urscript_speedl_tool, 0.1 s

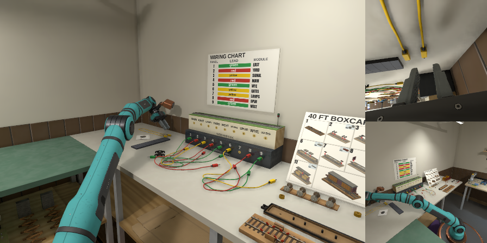R -112 359 1436, 58 71 -40, 57 0 83, 25. Camera 417, 0 21 98, 100 0 0

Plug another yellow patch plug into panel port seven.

speedl(in_tool([0.025, 0.001, 0.063, 0.00, 0.00, 0.00]), a=5)
rq_move(197)
